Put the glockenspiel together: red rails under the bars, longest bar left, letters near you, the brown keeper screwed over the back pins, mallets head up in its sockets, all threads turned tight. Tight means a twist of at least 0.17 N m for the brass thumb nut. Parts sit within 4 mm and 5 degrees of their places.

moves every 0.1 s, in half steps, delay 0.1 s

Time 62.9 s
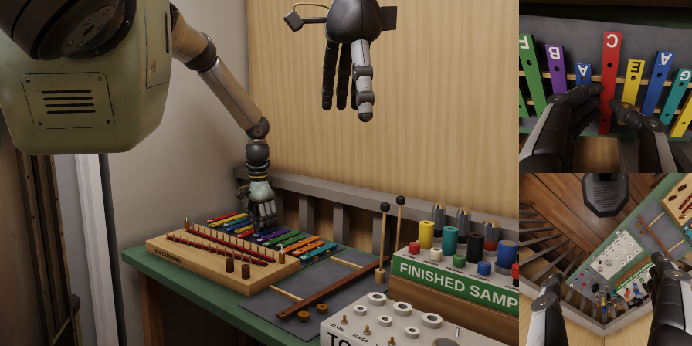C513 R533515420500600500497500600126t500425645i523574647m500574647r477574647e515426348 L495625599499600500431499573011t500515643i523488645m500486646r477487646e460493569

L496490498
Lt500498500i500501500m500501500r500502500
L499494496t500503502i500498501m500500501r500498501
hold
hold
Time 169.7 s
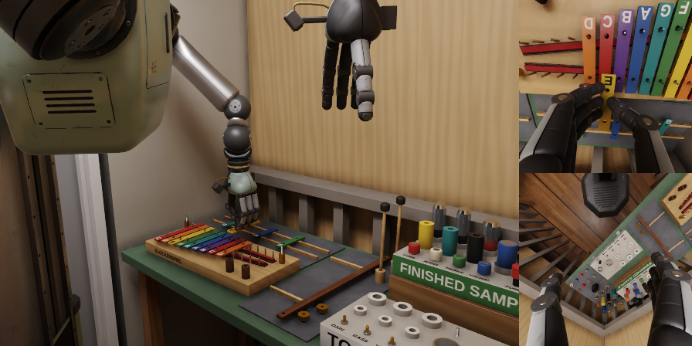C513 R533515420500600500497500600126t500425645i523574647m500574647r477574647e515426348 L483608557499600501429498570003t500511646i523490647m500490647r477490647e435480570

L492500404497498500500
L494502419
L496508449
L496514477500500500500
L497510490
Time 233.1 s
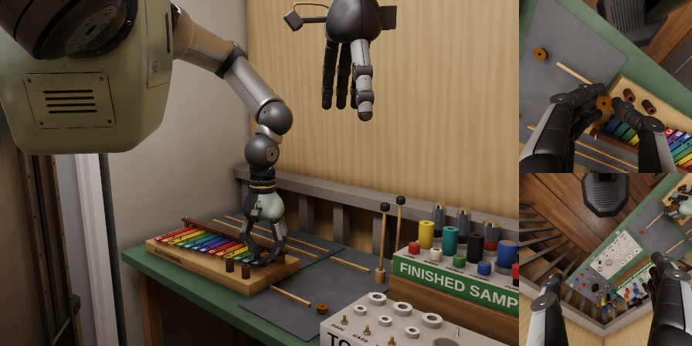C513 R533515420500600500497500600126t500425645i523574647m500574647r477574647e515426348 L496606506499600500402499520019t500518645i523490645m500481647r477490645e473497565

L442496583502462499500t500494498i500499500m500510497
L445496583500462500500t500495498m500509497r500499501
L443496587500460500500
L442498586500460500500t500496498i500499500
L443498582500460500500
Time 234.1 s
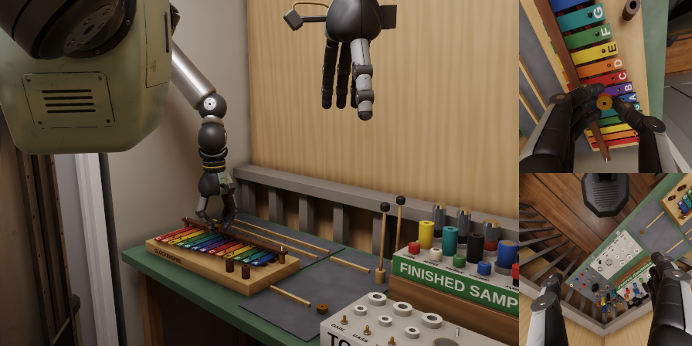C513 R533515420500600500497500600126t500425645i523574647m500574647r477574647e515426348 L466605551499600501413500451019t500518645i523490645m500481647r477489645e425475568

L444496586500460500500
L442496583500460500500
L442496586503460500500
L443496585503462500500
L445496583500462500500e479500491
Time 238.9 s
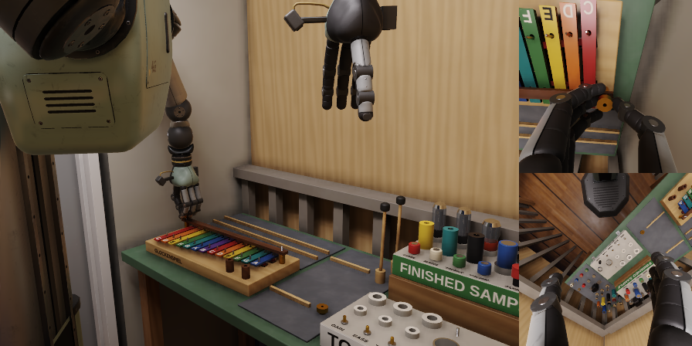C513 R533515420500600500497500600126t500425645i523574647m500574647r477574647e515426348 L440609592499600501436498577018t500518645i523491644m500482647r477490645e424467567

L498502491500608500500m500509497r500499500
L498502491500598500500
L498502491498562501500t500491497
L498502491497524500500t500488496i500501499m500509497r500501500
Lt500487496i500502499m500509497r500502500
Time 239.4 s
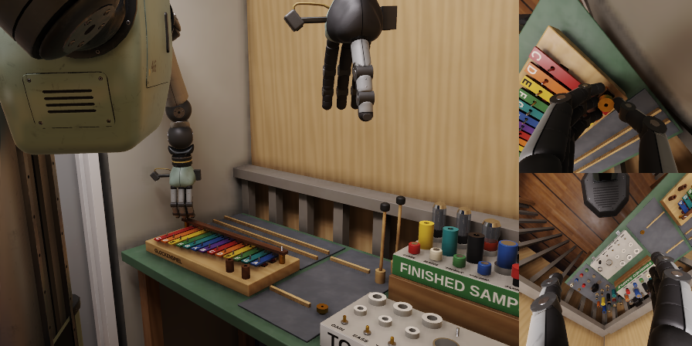C513 R533515420500600500497500600126t500425645i523574647m500574647r477574647e515426348 L440609592499600501508499600018t500520645i523490645m500483646r477489645e429466568

Lt500486495
Lt500490497m500507498
Lt500497499i500499500m500503499r500499500
L499502490t500501500m500499500
L501504492t500501500i500498500r500498500
L502504493500492500500i500498500r500498500
L502502496500454500500t500500499i500498500m500498500r500497500
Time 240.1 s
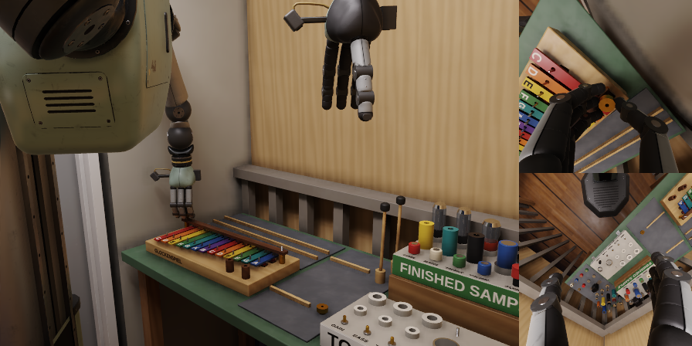C513 R533515420500600500497500600126t500425645i523574647m500574647r477574647e515426348 L440610592499600501509499600021t500522646i523490645m500483646r477490645e429466568

L500500497497412500500t500502499i500496500m500496500r500496500
L499498496497392500500t500505499i500490501m500493500r500490501e482508497
L497498497500388500500t500505499i500489501r500490501
L499496498500392500500i500491501m500497500r500492501
L498496501500390500500t500501500i500495501r500495501
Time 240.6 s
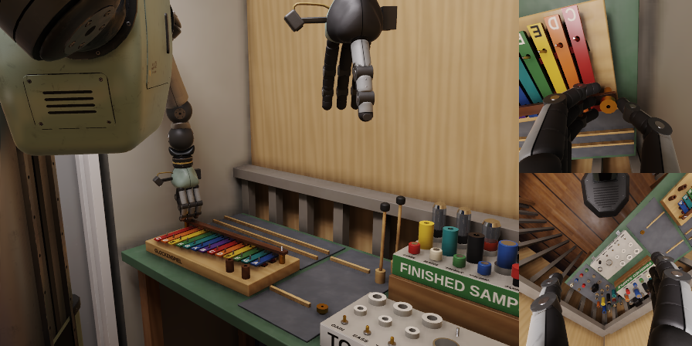C513 R533515420500600500497500600126t500425645i523574647m500574647r477574647e515426348 L440611591499600500439499579032t500526645i523482645m500477646r477481646e426467568

L498498501500390500500t500498500i500497501e479514497
L500498500500390500500
L499498498500392500500
L497496500498394501500e478516495
L499496498500392500500
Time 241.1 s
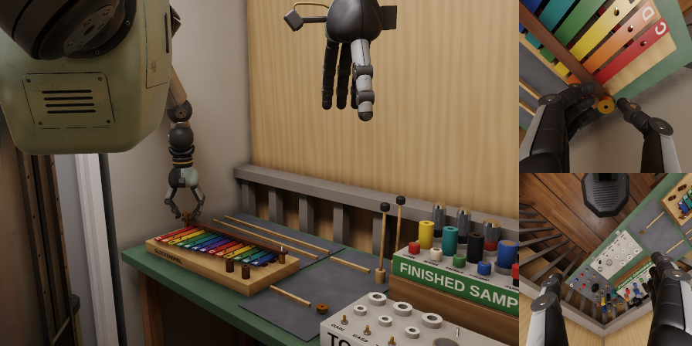C513 R533515420500600500497500600126t500425645i523574647m500574647r477574647e515426348 L440610591499600501401499488032t500526645i523477646m500476646r477477647e420469566

L499498498500390500500
L497498500500392500500
L498496501500392500500
L499496498499392498500e474522491
L499498498499400498500
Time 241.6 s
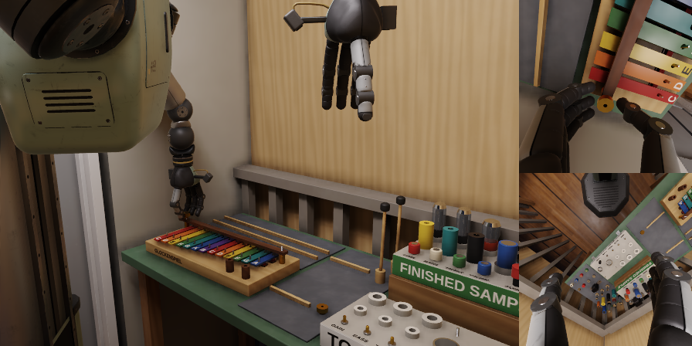C513 R533515420500600500497500600126t500425645i523574647m500574647r477574647e515426348 L440610592499600501460500408032t500526645i523476646m500476646r477477647e413473564

L499498498500438500500
hold
L497498497500498500500
L497498497500500500500
L499498498
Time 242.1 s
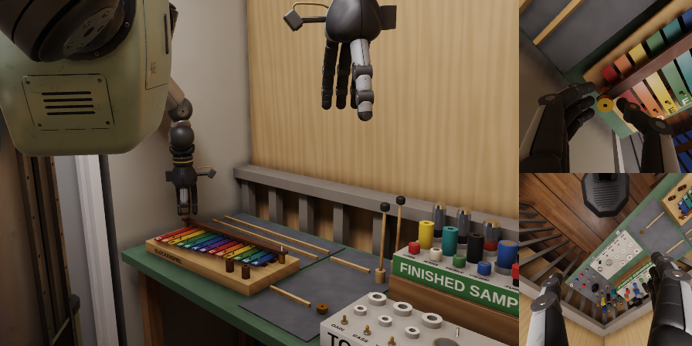C513 R533515420500600500497500600126t500425645i523574647m500574647r477574647e514426348 L440610591499600500507500400032t500526645i523476646m500476646r477477647e410476563

Lt500499500i500501500m500501500r500502500
Lt500496500i500505500m500505500r500505500
Lt500492500m500508500r500505500
Lt500494500i500505500m500505500r500505500
Li500505500m500505500r500505500
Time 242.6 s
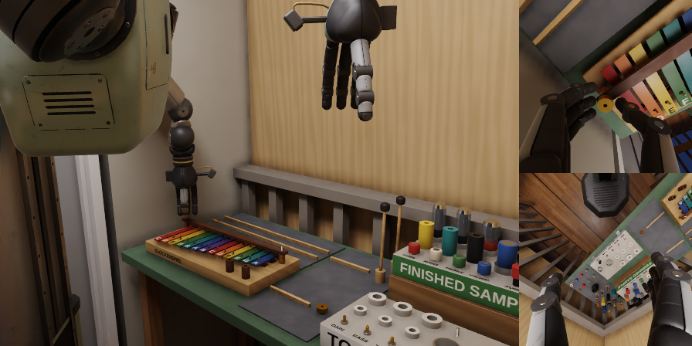C513 R533515420500600500497500600126t500425645i523574647m500574647r477574647e514426348 L440610592499600500507500400025t500523645i523480646m500480646r477480647e410476563

Lt500501500i500505500m500499500r500505500
Lt500496499i500501499m500502499r500502499
Lt500487496i500504498m500507498r500505498
Lt500479491i500508496m500512496r500508496
Lt500479490i500509497m500513495r500509496
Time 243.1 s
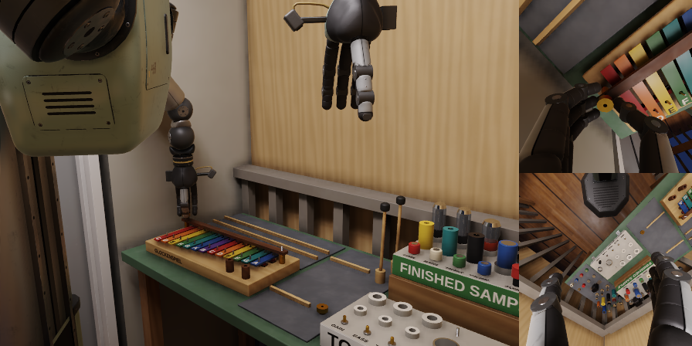C513 R533515420500600500497500600126t500425645i523574647m500574647r477574647e514426348 L440610591499600500507500400019t500518644i523486645m500481647r477487645e410476563

L497498500502506499500t500480491i500507498m500515495r500507498
L498498501502546499500m500516495
L498498501500586500500t500483493m500517495
L498498501500606500500t500484493e523486509
L500498503502610499500t500486495i500499501m500516495r500499501
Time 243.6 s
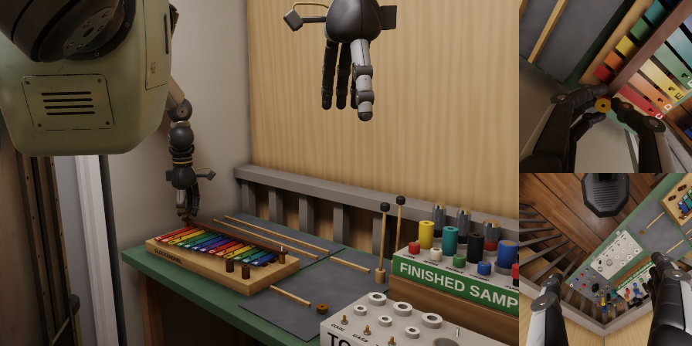C513 R533515420500600500497500600126t500425645i523574647m500574647r477574647e514426348 L440610591499600500474500403017t500515643i523494643m500480647r477495643e412474564

L501498502502612499500t500488495i500498501r500498501
L502498499502610499500t500489495i500497501m500514495r500497501
L502500499500610500500t500490496i500497501m500512496r500497501
L503500497500608500500t500491496r500497501
L503500497502612499500i500498501
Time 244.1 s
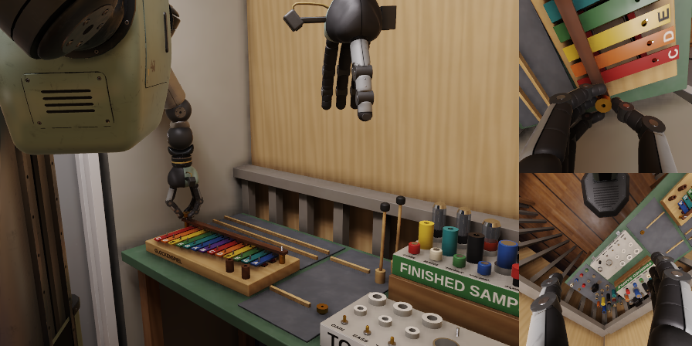C513 R533515420500600500497500600126t500425645i523574647m500574647r477574647e515426348 L440610592499600500402499481018t500516644i523491644m500481647r477492644e421469567

L503500497502612499500e519494504
L503500495500612500500t500489496
L503500495499610498500t500488495i500501499m500512496r500501499
L504500492499610498500t500487495
L504500492500610500500i500501500
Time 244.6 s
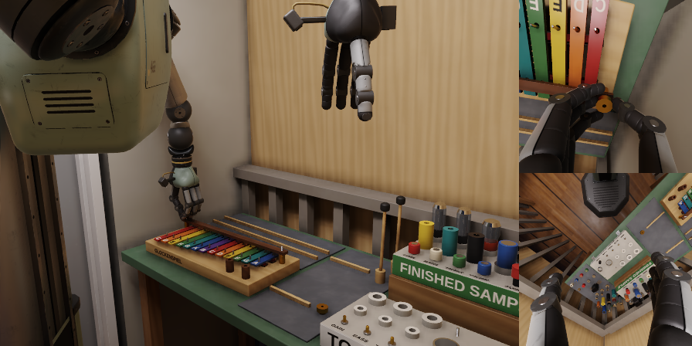C513 R533515420500600500497500600126t500425645i523574647m500574647r477574647e515426348 L440610592499600501427499568018t500517644i523490644m500481647r477491644e425467567

L504500492500610500500m500512496
L504500489499604498500t500486494
L502500487499566498500
L501500489499524498500
hold
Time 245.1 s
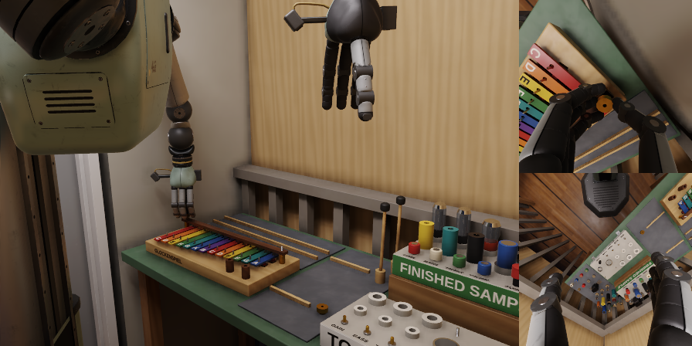C513 R533515420500600500497500600126t500425645i523574647m500574647r477574647e515426348 L440610593499600501506499600018t500517644i523491644m500482646r477492643e430466568

hold
L502500487t500489496m500509497
Lt500496499m500503499
L505502488t500501500m500499500
L505502488499494498500i500499500r500499500e496508501
L505502490499456498500i500498500m500498500r500498500e489508499
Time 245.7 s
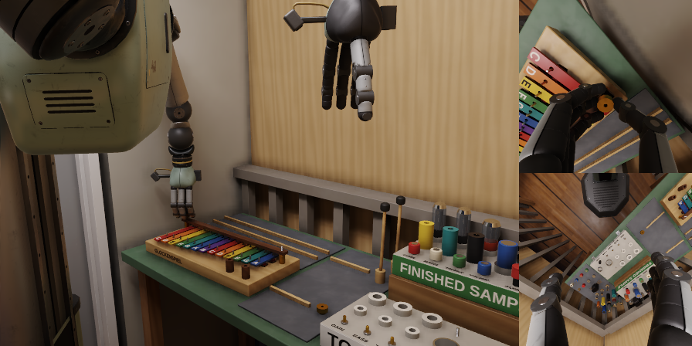C513 R533515420500600500497500600126t500425645i523574647m500574647r477574647e515426348 L440610592499600501508499600020t500520645i523491644m500482646r477492643e430466568

L502500493499416498500t500499499m500498500e486510499
L500500494497396500500t500500499i500496500m500496500r500496500
L498500494498390501500t500503499i500490501m500494500r500490501
L496498495498390501500t500504499i500489502m500496500r500489502
L499498496497390500500i500491502m500498500r500490502e482510497
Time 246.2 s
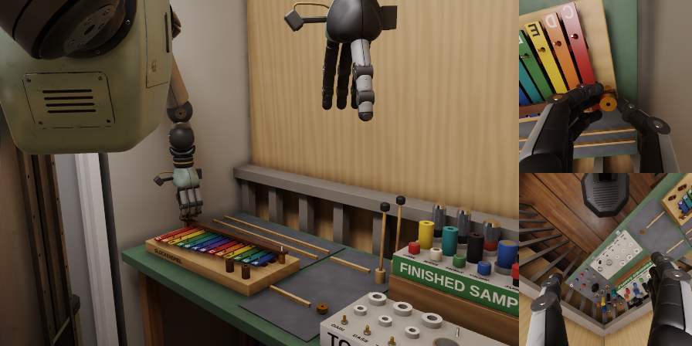C513 R533515420500600500497500600126t500425645i523574647m500574647r477574647e515426348 L441610592499600501441499580029t500524645i523486644m500478646r477487644e426467568

L499498498499392498500t500502500i500494501r500493502
L500496500500394500500t500500501
L500496500498394501500e478512495
L499498498498394501500t500499500
L497498500500392500500t500499500
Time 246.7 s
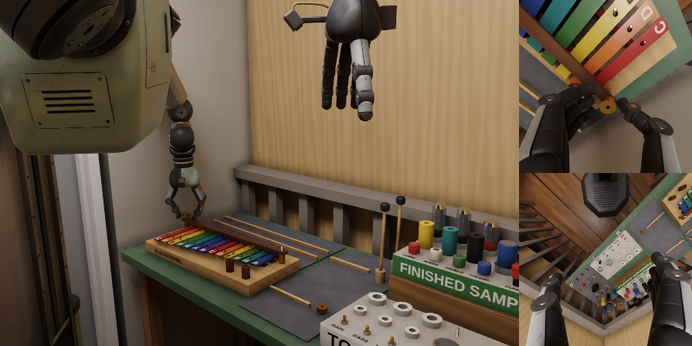C513 R533515420500600500497500600126t500425645i523574647m500574647r477574647e515426348 L441610591499600500400499491033t500527645i523477646m500476646r477477646e420469566

L497498500500394500500
L499496498500394500500e479516494
L499496498500392500500
L499496498500394500500e471520490
L497498500500400500500
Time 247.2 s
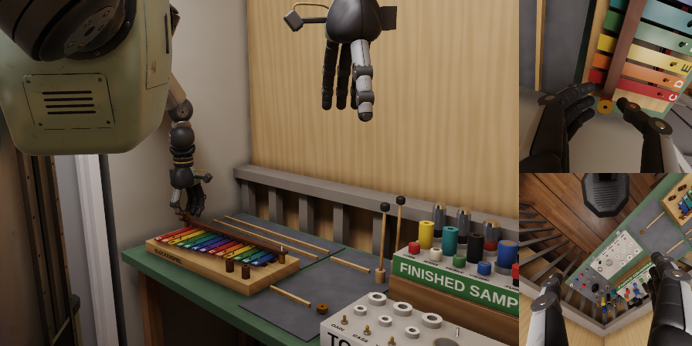C513 R533515420500600500497500600126t500425645i523574647m500574647r477574647e515426348 L441610591499600501455500411032t500526645i523476646m500476646r477477646e414473565

L497498500500438500500
L499498498500478500500
hold
L499498498500500500500
hold
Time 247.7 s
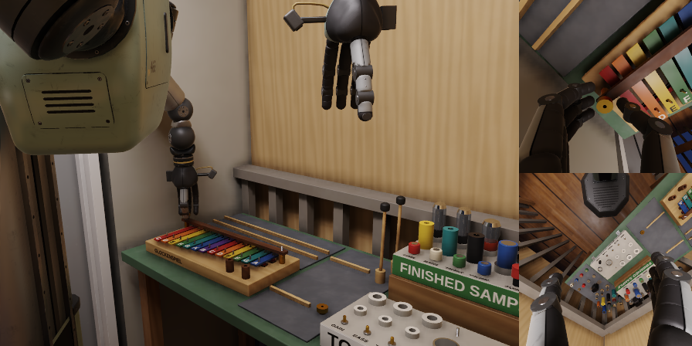C513 R533515420500600500497500600126t500425645i523574647m500574647r477574647e515426348 L441610591499600501502501400032t500526645i523476646m500476646r477477646e410476563

L497498497t500498500i500501500m500501500r500501500
Lt500495500i500504500m500505500r500505500
Lt500495500i500508500m500508500r500508500
Lt500495500i500504500m500505500r500504500
Lt500495500i500504500m500501500r500504500
Lt500495500i500504500m500499500r500504500
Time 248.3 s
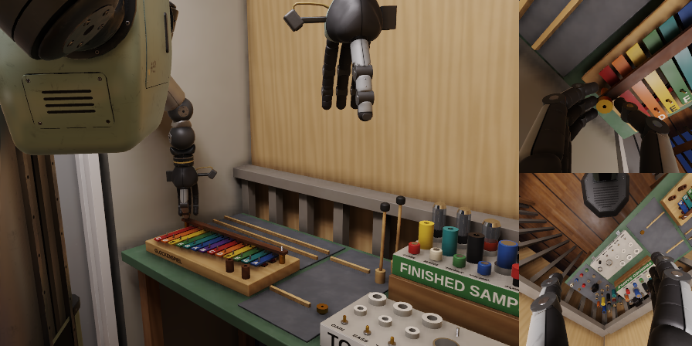C513 R533515420500600500497500600126t500425645i523574647m500574647r477574647e515426348 L441610591499600501502501400023t500521645i523482646m500480647r477482646e410476563

Lt500498499i500501500m500502499r500501500
Lt500493497i500502499m500506498r500503499
Lt500491497i500503499m500508498
Lt500492497
L499498498500508500500t500491497i500503499m500508498r500503499
L497498500500544500500m500509498r500503499
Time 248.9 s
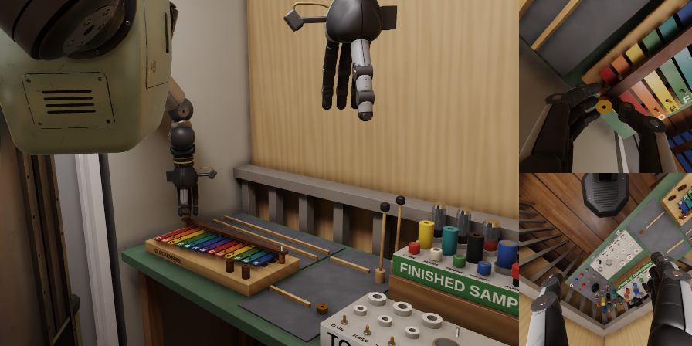C513 R533515420500600500497500600126t500425645i523574647m500574647r477574647e515426348 L441611591499600500502500400019t500517644i523486645m500481647r477486646e410476563

L497498500500584500500t500491497i500502500
L499498498502606499500t500490496r500502499
L499498498502610499500t500488495i500502499m500510497r500502499
L499500498502608499500t500487495i500503499m500510497r500503500e525490508
L500500500502608499500t500486494m500511497r500503500
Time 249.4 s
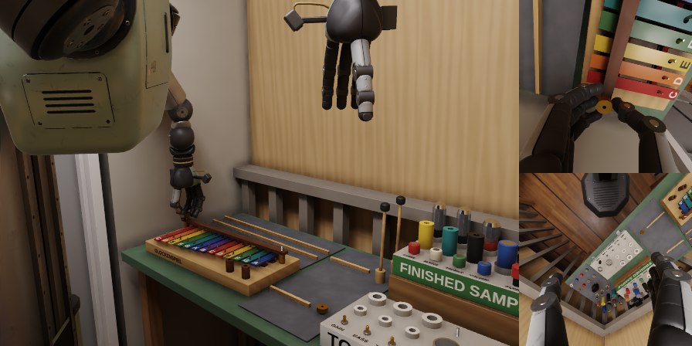C513 R533515420500600500497500600126t500425645i523574647m500574647r477574647e515426348 L441610591499600500427500431017t500517644i523489645m500482647r477490644e417471566

L501498502502608499500t500485493i500503499m500511496r500503499
L503500500502610499500t500485494
L504500502502608499500m500512496
L506498500502610499500t500487495e521498506
L507500499502610499500
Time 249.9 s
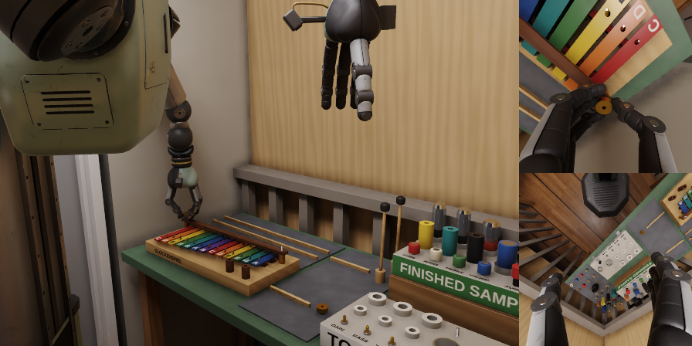C513 R533515420500600500497500600126t500425645i523574647m500574647r477574647e515426348 L440610591499600500401499515017t500516644i523492644m500482647r477493643e422468567

L509500498500608497500r500499500
L510500497500608497500t500487495i500499501m500511497r500499501
L510500494500610497500
L512500492500608497500
L511500491499604498500t500488495m500510497e513500502
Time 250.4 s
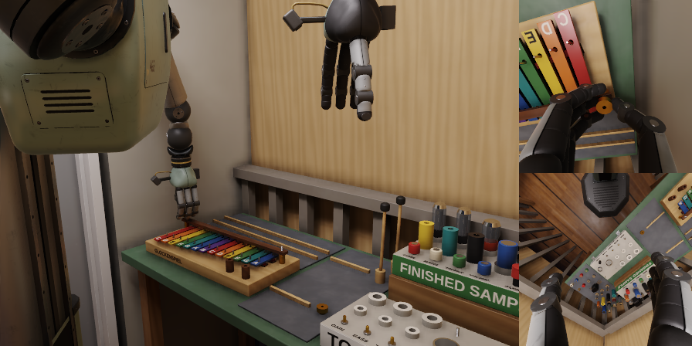C513 R533515420500600500497500600126t500425645i523574647m500574647r477574647e515426348 L439610592499600501460499592017t500517644i523491644m500482647r477492644e427467568

L509500489499566498500
L511500488499524498500t500488496i500499500m500509497r500499500
hold
Lt500489496
Lt500491497m500506498
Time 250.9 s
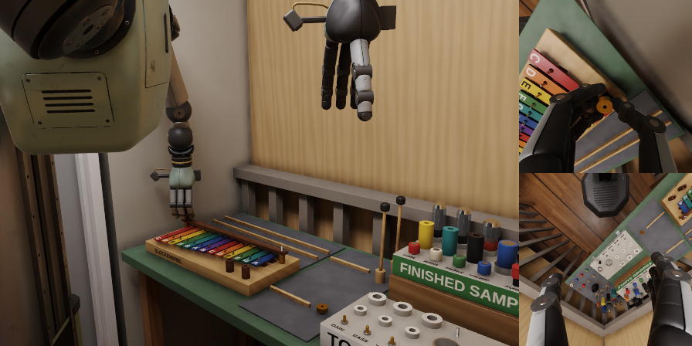C513 R533515420500600500497500600126t500425645i523574647m500574647r477574647e515426348 L439610593498600501508499600018t500518645i523491645m500482647r477491644e429466568

L511502488t500497499m500502499
L514502488499502496500t500500499m500499500
L515502487t500500499
L512502490499494498500t500500499i500499500m500499500r500499500
L505500493499454498500t500499500i500498500m500498500r500498500
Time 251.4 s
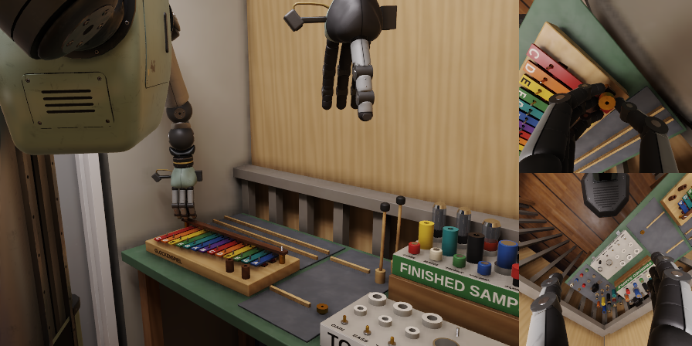C513 R533515420500600500497500600126t500425645i523574647m500574647r477574647e515426348 L442610592500600501507499600022t500522645i523490645m500482647r477491644e429467568

L500498494499414498500t500501500i500496500m500496500r500496500
L499498496497396500500t500505500i500490501m500493500r500490501
L496498495496392501500i500489502m500495500r500489502
L495498494498392501500t500504499m500498500r500490502e479510497
L496498495498390501500i500494501
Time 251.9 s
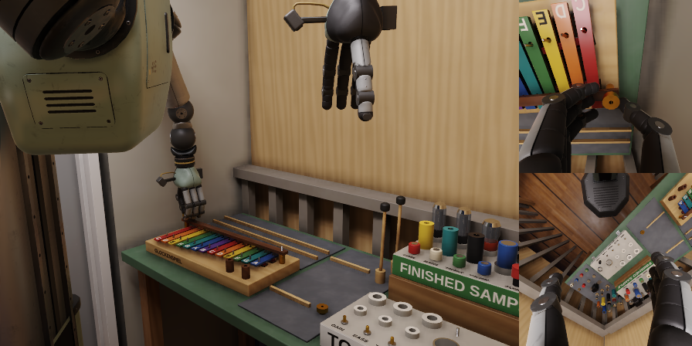C513 R533515420500600500497500600126t500425645i523574647m500574647r477574647e515426348 L442610592500600500432500573034t500527645i523480646m500476647r477481646e427467568

L499498496497392500500
L499498498497392500500r500498500
L500498500500394500500t500499499e478512495
L500498500500394500500t500498500
L497498500497392500500t500497500
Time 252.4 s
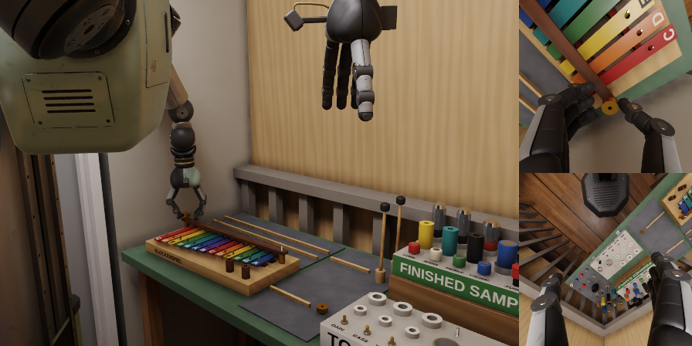C513 R533515420500600500497500600126t500425645i523574647m500574647r477574647e515426348 L442611591500600501402500481034t500528644i523476646m500476647r477476646e421470567

L497496500497392500500
L499496498500394500500e472516492
L499496498500392500500
L499496498497394500500
L497498500497402500500
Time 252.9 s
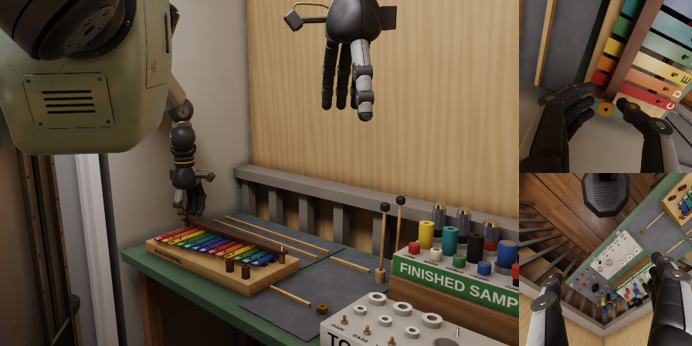C513 R533515420500600500497500600126t500425645i523574647m500574647r477574647e515426348 L442610591500600500465500406032t500525644i523476646m500476647r477476646e414473565

L499498498500440500500
L499498498500478500500
L499498498500496500500
hold
hold
L495498497
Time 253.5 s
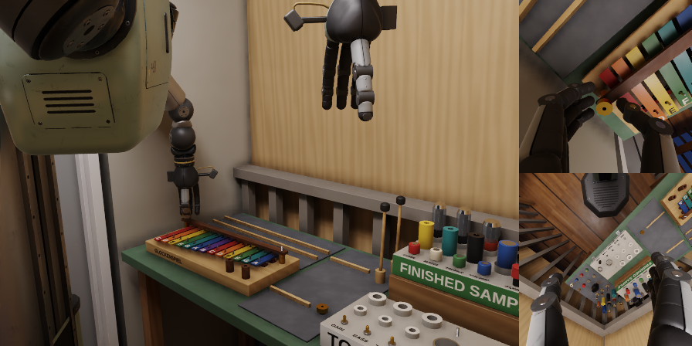C513 R533515420500600500497500600126t500425645i523574647m500574647r477574647e515426348 L442611591500600500502500400032t500525644i523476646m500476647r477476646e411475564

L490496498501500502500
L489496499
L492496499
L493498498
L496498498
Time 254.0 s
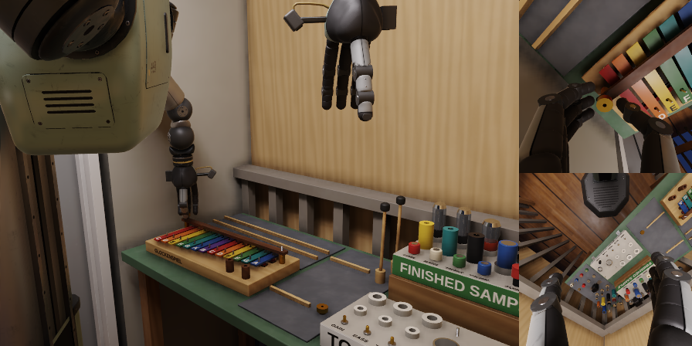C513 R533515420500600500497500600126t500425645i523574647m500574647r477574647e515426348 L440610591499600501502501400032t500525644i523476646m500476647r477476646e410475563

hold
hold
Lt500498500i500503500m500504500r500503500
Lt500494500i500507500m500505500r500506500
Lt500491500i500505500m500505500r500510500
Lt500496500i500505500m500505500r500505500
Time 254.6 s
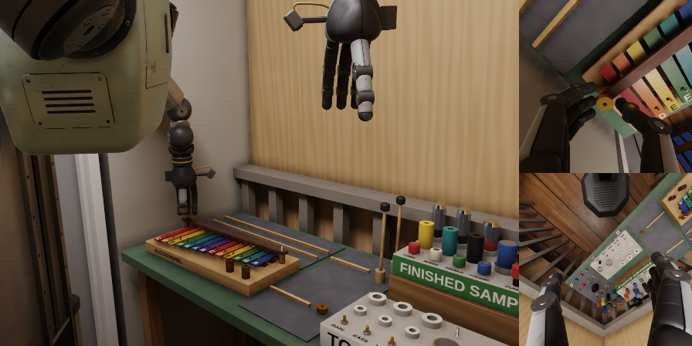C513 R533515420500600500497500600126t500425645i523574647m500574647r477574647e515426348 L440610591499600501502501400024t500521644i523481647m500480647r477481646e410475563

Lt500496501i500505500m500505500r500505500
Lt500497499i500502500m500503499r500501500
Lt500488495i500505498m500507497r500505498
Lt500480490i500508496m500511495r500508496
L497498500501522502500t500480491m500512496r500508497
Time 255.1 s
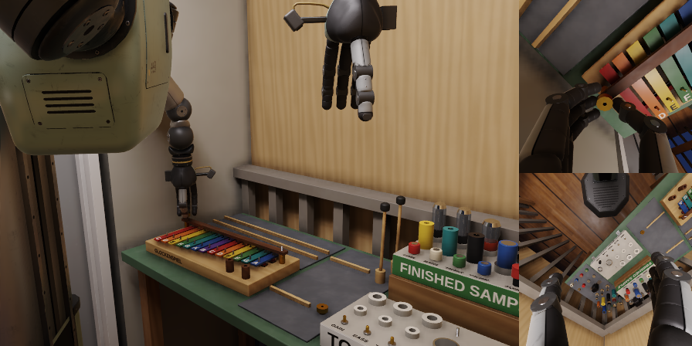C513 R533515420500600500497500600126t500425645i523574647m500574647r477574647e515426348 L440610591499600501502501400020t500518644i523486646m500481647r477487645e410475563

L497498500501562502500t500480491i500507497m500515495r500507497
L498498501502590499500i500504499m500516495
L498498501502598499500t500482492i500503500m500517494r500503499e522488508
L498498501500598500500
L500498500500600500500t500484493
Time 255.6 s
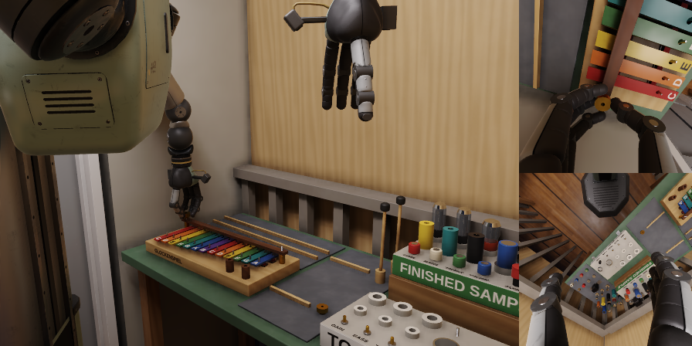C513 R533515420500600500497500600126t500425645i523574647m500574647r477574647e515426348 L439610591499600501440500420018t500515643i523494643m500479647r477495642e414472565

L502498499500602500500t500486494i500499500r500499501
L503498497500598500500t500487495i500499501m500517495
L503498497500600500500t500488495i500498501m500516495r500498501e521494506
L502500496502602499500t500489495r500498501
L503500495502600499500t500489496i500498501m500515496
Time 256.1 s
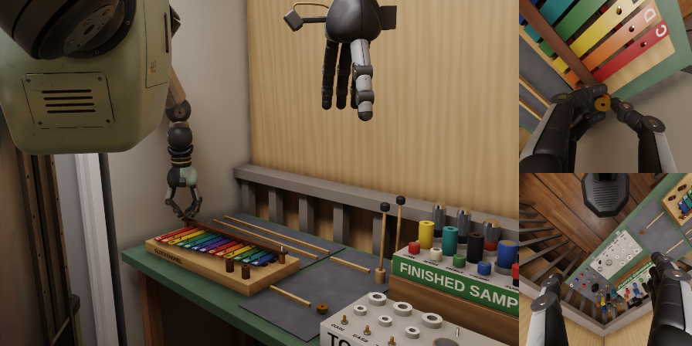C513 R533515420500600500497500600126t500425645i523574647m500574647r477574647e515426348 L439610592499600501400499501018t500515644i523493643m500479647r477494643e421469566

L502500493501598502500t500490496r500498501
L502500490500600500500m500514496
L502500490500602500500t500490496i500499500m500513496
L499500490498600501500i500499500m500512496e517502504
L499500490498600501500e513500502
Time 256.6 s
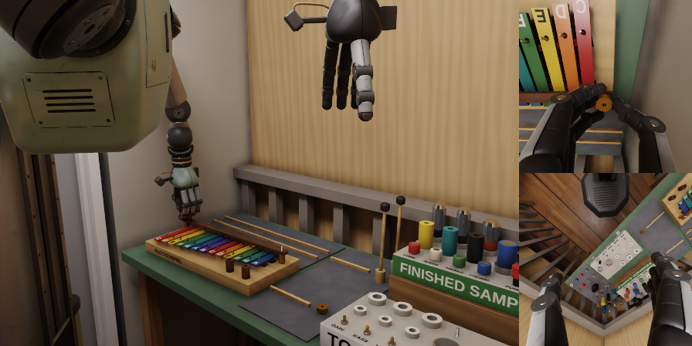C513 R533515420500600500497500600126t500425645i523574647m500574647r477574647e515426348 L440610593499600502442498581019t500517644i523492644m500481647r477492644e426467568

L498500488500598500500
L498500488500600500500
L495502488500578500500t500487495
L495502488498538501500
L495500488498510501500t500486495
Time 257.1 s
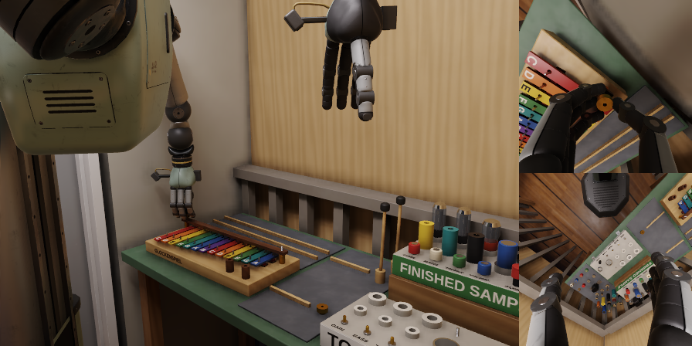C513 R533515420500600500497500600126t500425645i523574647m500574647r477574647e515426348 L440610593500600502517498598019t500518645i523491644m500481647r477492644e430466568

hold
hold
L495502488t500493498m500505499
L498502488t500499500m500500501
L498502488497500500500t500501500i500499500m500499500
L498502488497494500500r500499500
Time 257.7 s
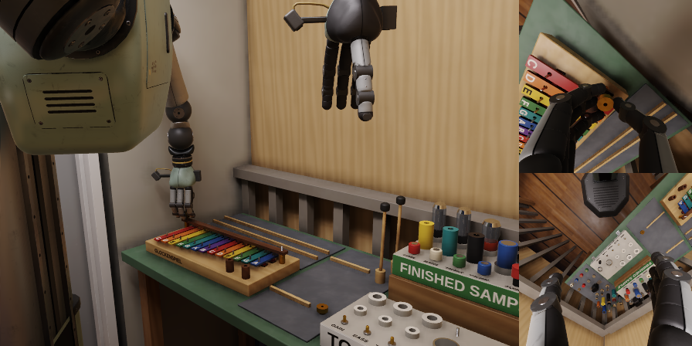C513 R533515420500600500497500600126t500425645i523574647m500574647r477574647e515426348 L440610592499600502519498598021t500520645i523491644m500481647r477492644e430466568

L498502491497460500500t500500499i500498500m500498499r500498500
L499502493497422500500i500498500m500498500r500497500
L498500494498404501500t500502499i500494500m500495500r500494500
L496498495498400501500t500504499i500489501m500494500r500488501e482506497
L496498495498400501500t500504499i500489502m500496500r500488502
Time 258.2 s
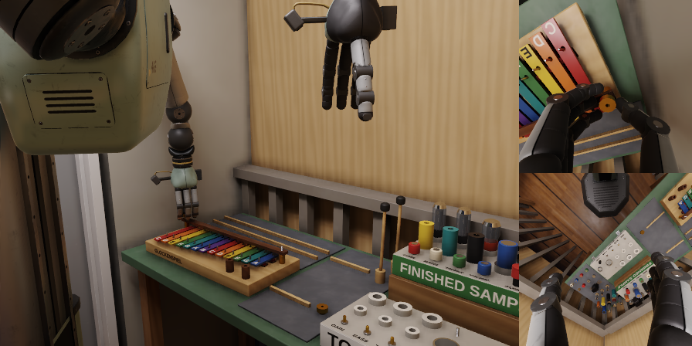C513 R533515420500600500497500600126t500425645i523574647m500574647r477574647e515426348 L440610592499600501462499593028t500524645i523487644m500478647r477488644e429466568

L499498498500402500500t500503500i500492502m500499500r500491502
L497498500500404500500t500501500
L500498500500402500500t500499501i500498501r500497501e482510497
L500498500498402501500t500499500
L500498500500402500500i500499500
